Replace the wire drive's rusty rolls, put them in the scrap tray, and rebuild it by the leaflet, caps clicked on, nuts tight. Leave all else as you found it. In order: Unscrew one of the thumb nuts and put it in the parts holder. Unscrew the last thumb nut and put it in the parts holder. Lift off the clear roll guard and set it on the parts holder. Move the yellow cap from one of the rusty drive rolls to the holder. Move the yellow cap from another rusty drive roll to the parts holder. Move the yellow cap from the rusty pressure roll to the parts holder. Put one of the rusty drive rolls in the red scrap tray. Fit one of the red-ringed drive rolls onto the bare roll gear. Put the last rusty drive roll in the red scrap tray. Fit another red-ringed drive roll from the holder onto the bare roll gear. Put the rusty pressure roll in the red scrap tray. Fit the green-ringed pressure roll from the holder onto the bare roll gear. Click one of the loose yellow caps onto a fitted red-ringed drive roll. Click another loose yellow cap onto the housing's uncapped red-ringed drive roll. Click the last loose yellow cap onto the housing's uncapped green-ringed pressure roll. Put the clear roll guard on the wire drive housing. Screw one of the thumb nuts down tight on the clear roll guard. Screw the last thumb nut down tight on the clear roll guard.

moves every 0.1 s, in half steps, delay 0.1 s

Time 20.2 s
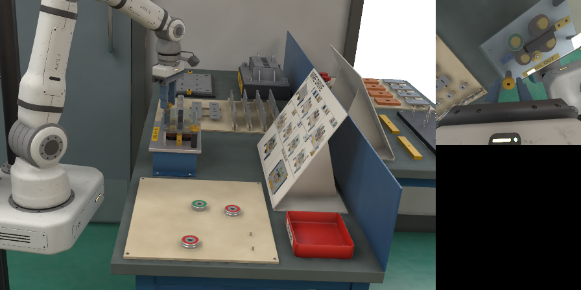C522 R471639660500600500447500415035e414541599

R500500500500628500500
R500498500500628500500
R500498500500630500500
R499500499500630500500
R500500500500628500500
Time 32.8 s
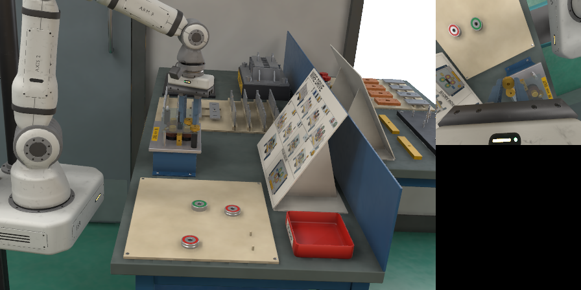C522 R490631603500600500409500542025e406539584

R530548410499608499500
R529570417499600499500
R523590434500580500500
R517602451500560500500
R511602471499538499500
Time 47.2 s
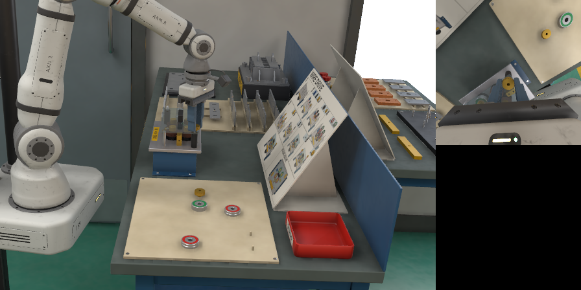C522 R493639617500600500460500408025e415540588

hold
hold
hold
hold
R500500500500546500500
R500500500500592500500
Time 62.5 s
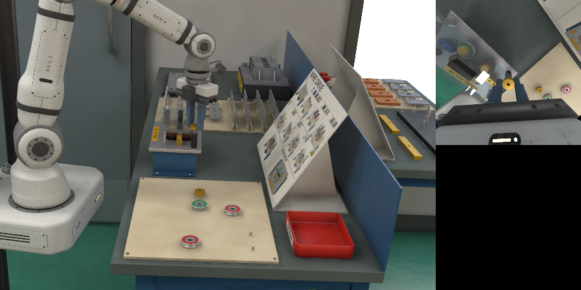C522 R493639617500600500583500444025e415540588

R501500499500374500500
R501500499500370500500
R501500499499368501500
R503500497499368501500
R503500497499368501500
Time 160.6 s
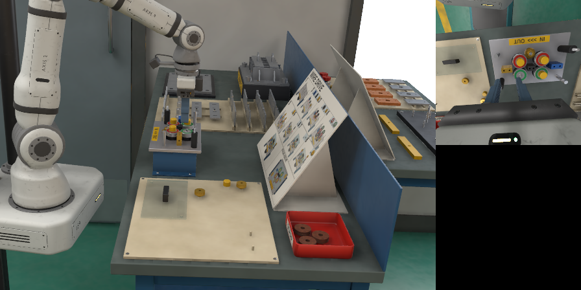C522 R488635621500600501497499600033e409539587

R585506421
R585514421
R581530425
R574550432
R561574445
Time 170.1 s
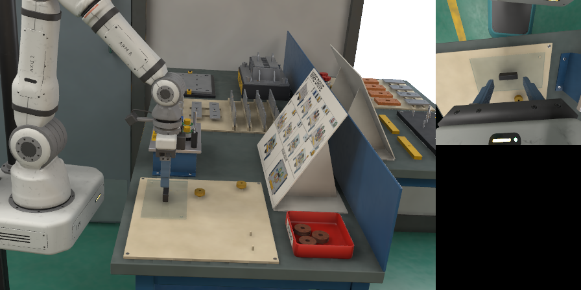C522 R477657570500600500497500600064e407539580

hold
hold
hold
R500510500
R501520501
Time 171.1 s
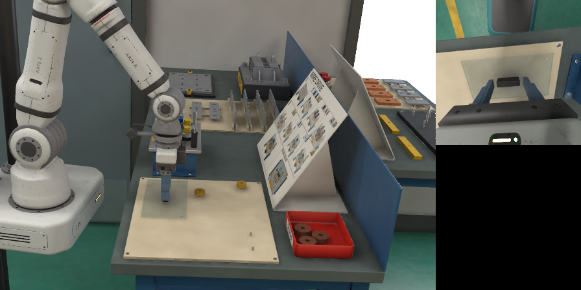C522 R478666570500600500497500600064e414540579

hold
hold
R500498500500500500460
R500498500500500500460
R500500500500500500460
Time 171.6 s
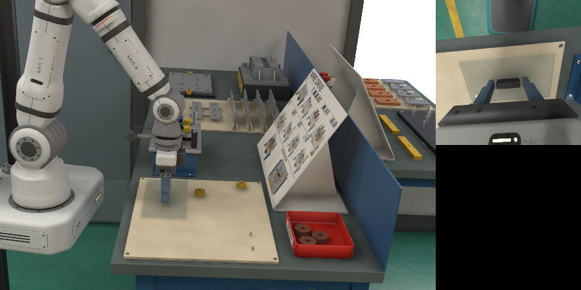C522 R478667570500600500497500600058e416540579

R500500500500500500460
R500500500500500500490
R500500500500500500490
R500500500500500500490
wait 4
R500488500
R500472503
R500444506
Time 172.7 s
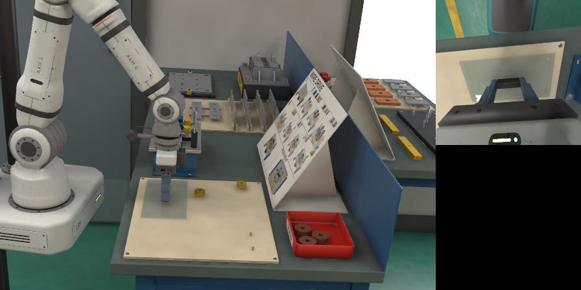C522 R478666570500600500497500600049e415540579

R500418511
R501400524
R502394540
R504402562
R505414581
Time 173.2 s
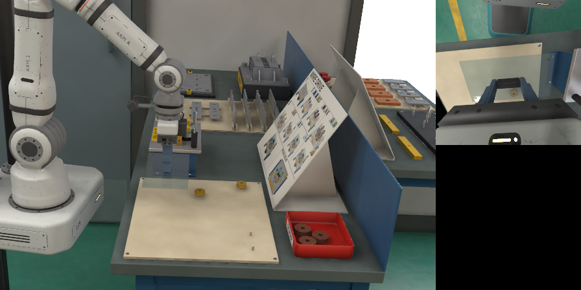C522 R478646575500600500497500600049e400538581

R506434596
R507452609
R509472616
R507486620
R509496622
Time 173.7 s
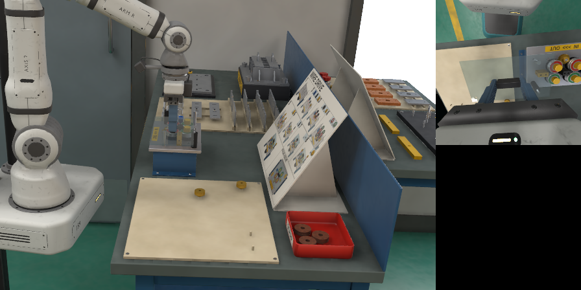C522 R479631599500600499497501600049e395538581

R507500623
R506502619501500499500
R506502610
R505506592
R505512572
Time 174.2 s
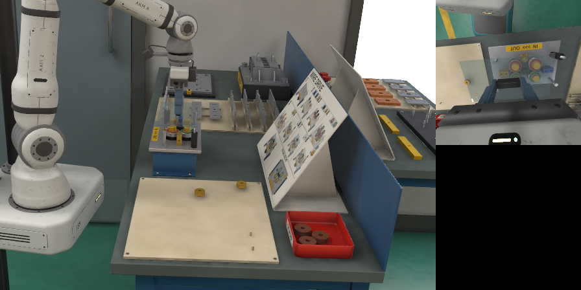C522 R481630628500600499497501600049e406539586

R503518544
R502520520
R501514504
hold
hold
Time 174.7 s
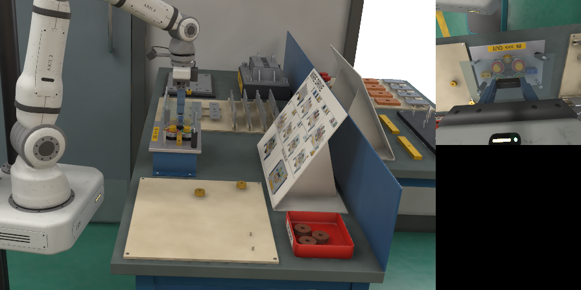C522 R482634639500600500497500600049e411540591

hold
R500506500
R499514501
R499520501
R500520500
R500518500
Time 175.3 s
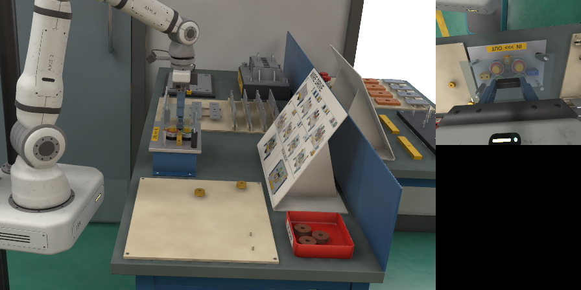C522 R482636639500600500497500600049e412540592

R500516500
hold
hold
hold
hold
R500502500500500500511
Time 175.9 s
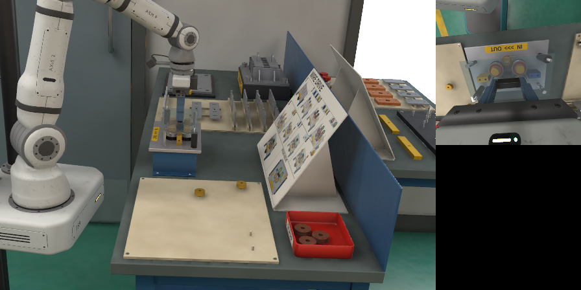C522 R482639639500600500497500600049e413540592

hold
hold
hold
R500496500
R500486500
R500472497
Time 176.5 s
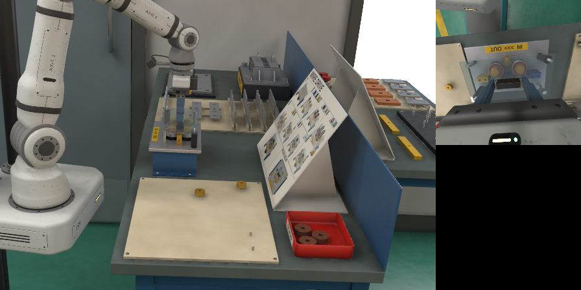C522 R482639639500600500497500600060e413540592

R502458490
R506458478500500500479
R514476454
R520496428
R528508404
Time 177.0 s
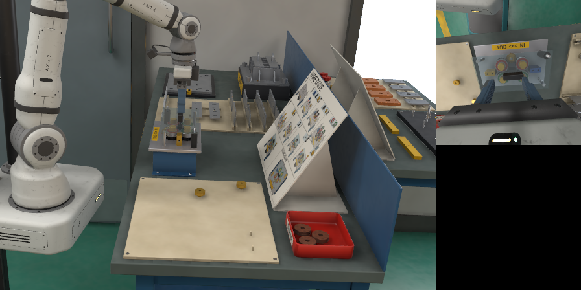C522 R483631634500600500497500600055e410539589

R531512393
R531514388
R531514385
R531514385
R532520386
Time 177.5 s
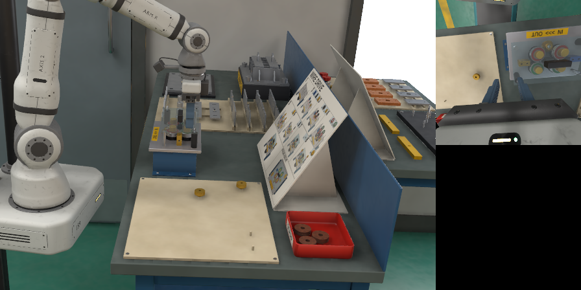C522 R490634608500600501497499600039e409539585

R531534390
R529552400
R522572418
R517586440
R509586463
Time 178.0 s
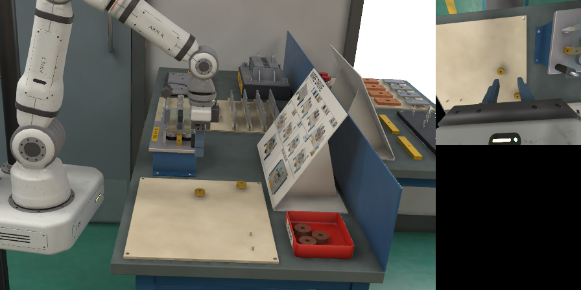C522 R497645582500600501497499600039e417540582

R507572482
R502550493
R501530499
R500514500
hold
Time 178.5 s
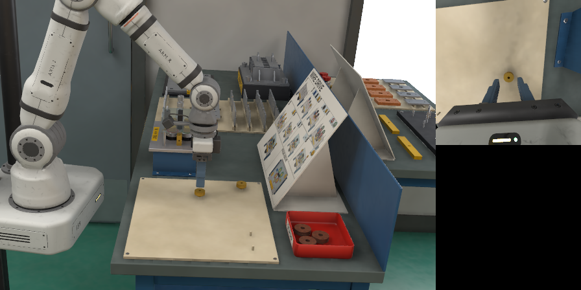C522 R499660577500600500497500600039e427543580

hold
R499508501
R499518501
R500528500
R501530501
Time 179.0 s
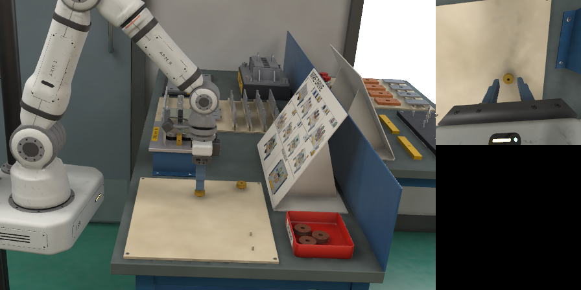C522 R499663577500600500497500600039e429543580

R500528500
R500520500
hold
hold
R500500500
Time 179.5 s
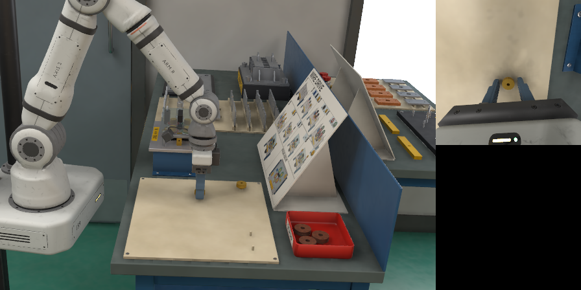C522 R499668577500600500497500600039e433545580

R500500500500500500461
hold
hold
hold
hold
hold
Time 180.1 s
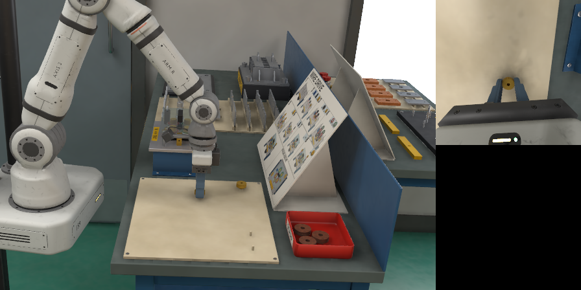C522 R499668577500600500497500600025e433545580

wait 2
R500488500
R499472501500498500500
R498444504500496500500
R497420508500490500500
R494400517500478500500
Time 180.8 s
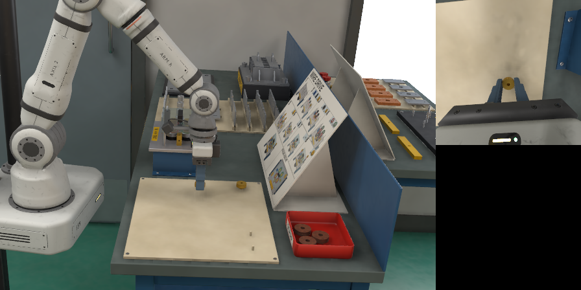C522 R499661578500600500495500600025e429543581

R489394529500464500500
R483398549500442500500
R477408566500424503500
R473428581500404503500
R470448590501392501500
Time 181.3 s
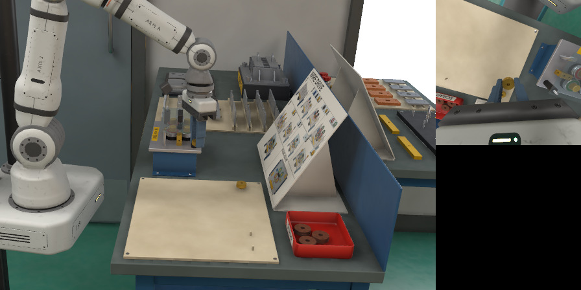C522 R495636589500600500450501587025e412539582

R468470594501386501500
R468484597501384501500
R469496598501382501500
R467500598501382501500
R467502598500384500500
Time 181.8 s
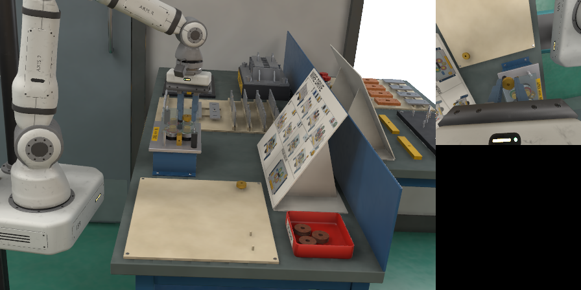C522 R487630613500600500400500504025e406539584

R467502598500384500500
R469502598501384501500
R468500597501384501500
R468502597501384501500
R468502597501384501500
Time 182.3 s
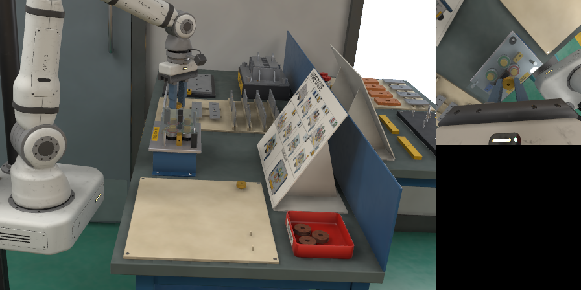C522 R479630637500600499444500417025e407539588

R471502594501388501500
R471504586501398501500
R476510570501418501500
R483518552501440501500
R491522528500464500500
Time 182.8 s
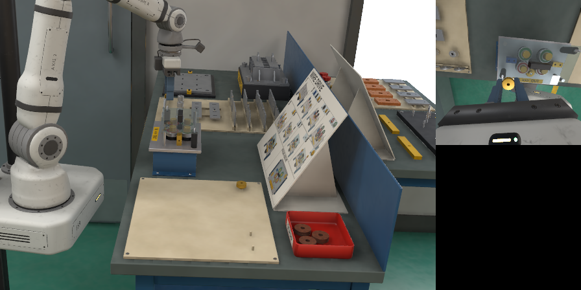C522 R472631658500600500526500404025e411540595

R495522513500484500500
R500514503
R500506500
hold
hold
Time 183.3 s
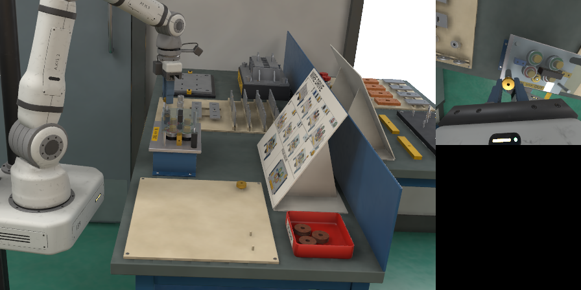C522 R471635660500600500537500407025e413541598

hold
R500508500
R500516500
R500520500
R500518500
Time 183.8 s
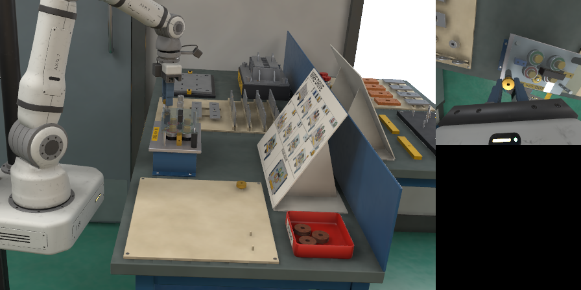C522 R471637660500600500537500407025e413541599

hold
R500504500
hold
hold
R500502500500546500500
R500502500501594499500
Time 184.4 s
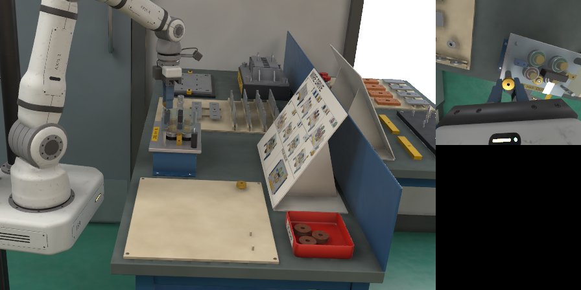C522 R471639660500600500537500407025e414541599

R500502500501622499500
R500502500501626499500
R500502500500628500500
R500502500501630499500
R500502500501630499500
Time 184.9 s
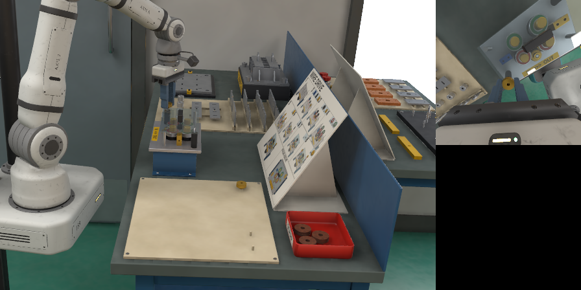C522 R471639660500600500445500416025e414541599

R500502500501630499500
R500502500501630499500
R500502500501630499500
R500502500501630499500
R500502500501628499500
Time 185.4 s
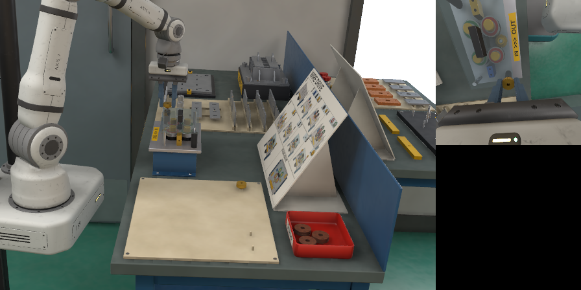C522 R471639660500600500401500514025e414541599

R500502500501628499500
R500502500501630499500
R500502500500630500500
R500502500500630500500
R500502500501630499500
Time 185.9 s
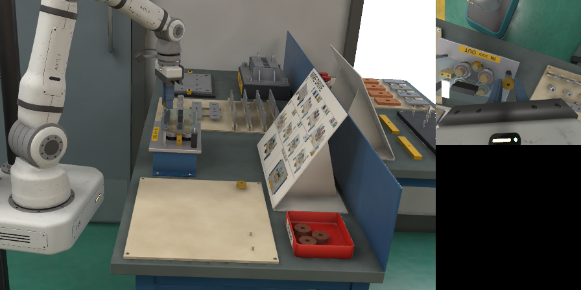C522 R471639660500600500469500595025e414541599

R500502500501630499500
R500502500500628500500
R500502500500628500500
R500502500501628499500
R500502500501628499500
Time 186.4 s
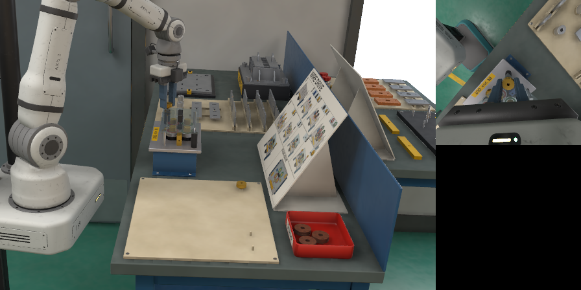C522 R471639660500600500572500569025e414541599

R500502500501626499500
R500502500500616500510
R500502500500576500500
hold
hold
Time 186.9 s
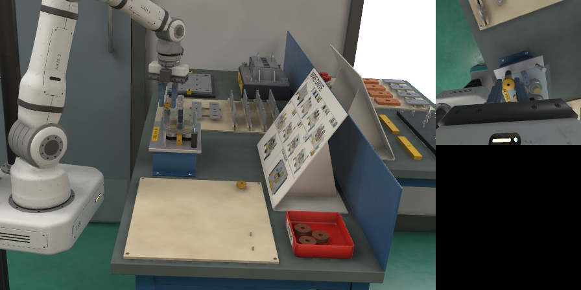C522 R471639660499600500598501479031e414541600

R500500500500492497500
R500498500500454500500
R500498500500410500500
R500498500500382500500
R500498500500374500500
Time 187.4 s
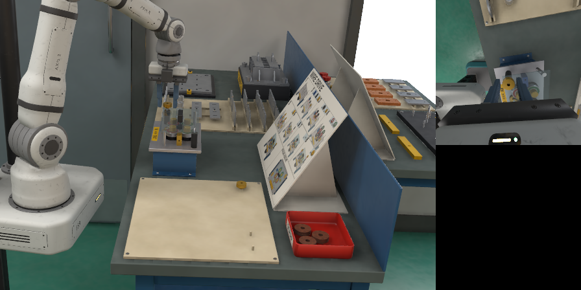C522 R471639660500600500600500507035e414541599

R500498500499372501500
R500500500499372501500
R500500500499372501500
R500500500500372500500
R500500500500372500500
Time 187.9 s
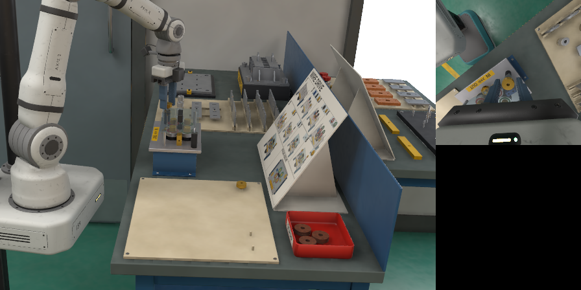C522 R471639660500600500539500592035e414541599

R500500500500372500500
R500500500499370501500
R500500500499370501500
R500500500499372501500
R500500500500372500500
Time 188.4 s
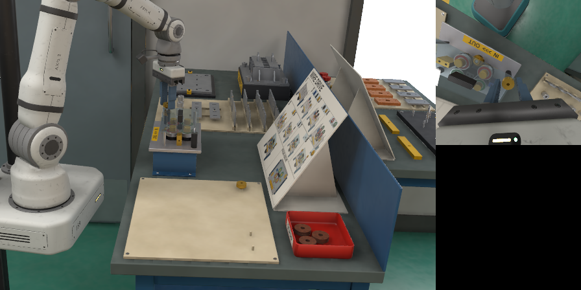C522 R471639660500600500433500574035e414541600

R500500500500372500500
R500500500500372500500
R499498499500372500500
R499498499500372500500
R500500500500372500500
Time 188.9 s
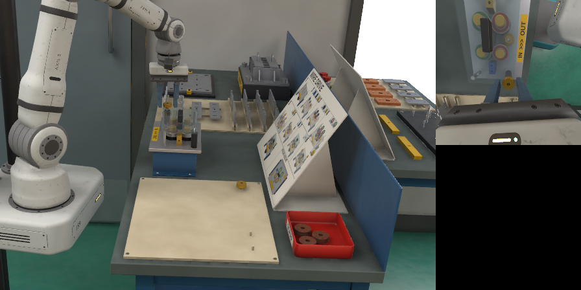C522 R471639660500600500404500472035e414541599

R500500500499370501500
R500500500499370501500
R500500500500372500500
R500500500500376500500
R500500500500386500465
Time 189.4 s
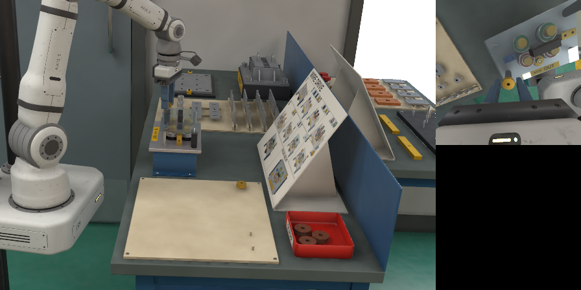C522 R471639660499600500483500401035e414541599

R500500500500426500500
R500500500500470500500
hold
R500500500500500500500
hold
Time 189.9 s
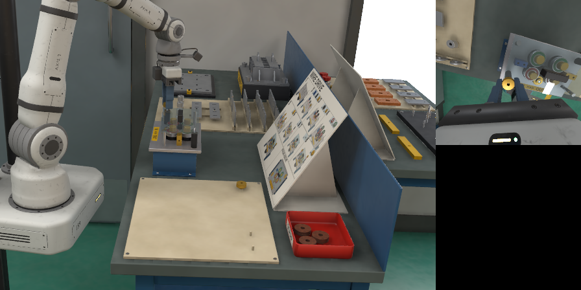C522 R471639660500600500537500407025e414541599

R500500500500508500500
R500500500500546500500
R500500500501590499500
R500500500501618499500
R500500500501626499500
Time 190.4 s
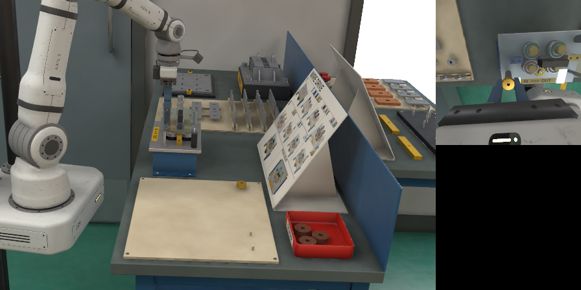C522 R471639660500600500497500400025e414541599

R500500500500628500500
R500500500500628500500
R500500500501628499500
R500500500501630499500
R500500500501630499500
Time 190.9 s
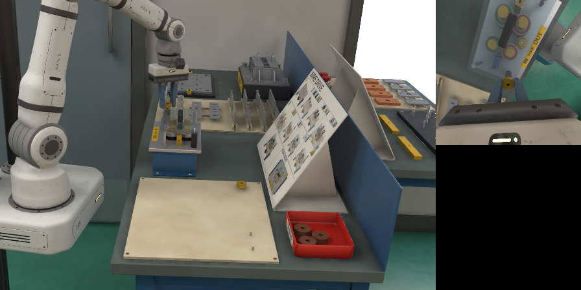C522 R471639660500600500409500459025e414541599

R500500500501628499500
R500500500501628499500
R500500500500628497500
R500500500500628497500
R500500500500628500500
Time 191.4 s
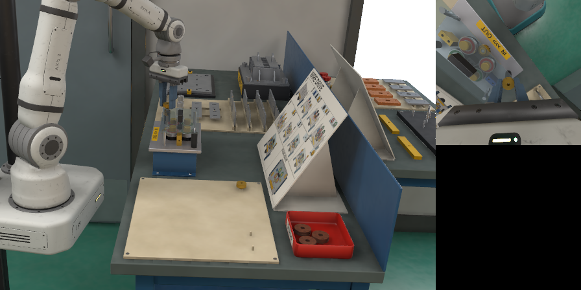C522 R471639660500600500423500564025e414541599

R500500500500630500500
R500500500501630499500
R500500500501628499500
R500500500500628500500
R500500500500628500500
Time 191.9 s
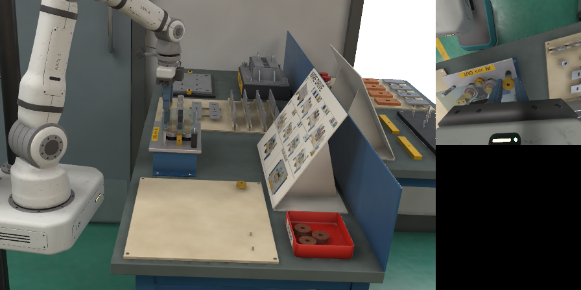C522 R471639660500600500525500597025e414541599

R500500500501630499500
R500500500501630499500
R500500500500628500500
R500500500500624500500
R500500500500614497510
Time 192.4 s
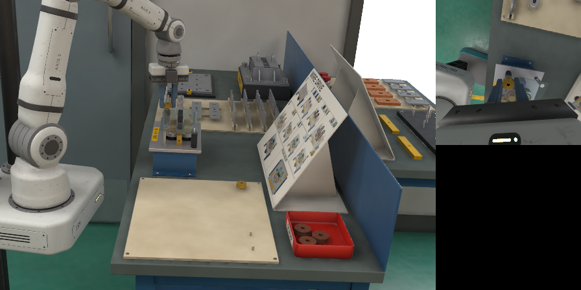C522 R471639660499600500598501520025e414541600

R500500500500574497500
R500500500500532500500
R500498500
R500498500500500500500
hold
